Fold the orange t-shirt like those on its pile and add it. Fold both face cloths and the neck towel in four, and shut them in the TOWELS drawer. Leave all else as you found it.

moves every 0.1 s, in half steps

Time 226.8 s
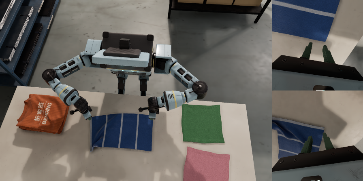C562 R404875391502600496451504587036e345819443 L521877392500600496510504599036e595810412

R507522527498532500500 L499520530498500502500
R506524523500532500500 L499522526
R506528522500530498500 L500524522
R506528516498530498500 L500524516498500500500
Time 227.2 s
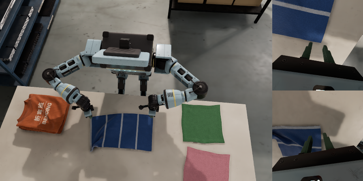C562 R405881395501600494473506596036e343821446 L521881397499600494510506599036e596812413

R503530510498530498500 L499526512
R501534506498528500500 L499530508498500500500
R500542502500516500500 L500540502
R502550500 L500550500
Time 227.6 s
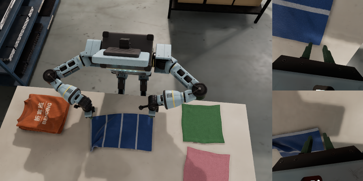C562 R405889397501600494489506599036e343824446 L521889398499600493510507599036e596816412

R500546500e502512496 L500546500
R500534500 L498534500e491514493
R500518500 L500520500
hold
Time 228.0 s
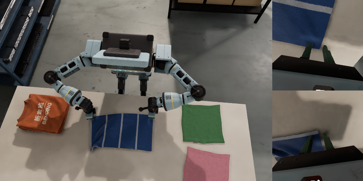C562 R405895397501600494488506599036e344827445 L521896398499600493510507599036e595819411

hold
hold
R500502498
R499504492 L500502498
R499506490 L500506496
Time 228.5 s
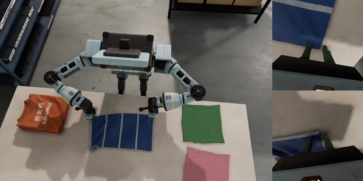C562 R405896396501600494488506599036e344827445 L521896398499600493510507599036e595819411

R499506494 L500506496
R500506498 L500504498
R500506500 L500504500
R500506500 L500506500
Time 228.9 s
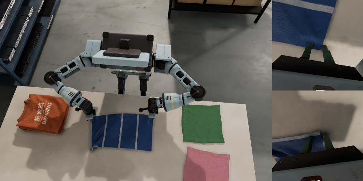C562 R405897395501600494488506599036e344827445 L521897397499600493510507599036e594820411

R500506500 L500506500
R500508500 L500506500
L500506500
L500506500
L500506500
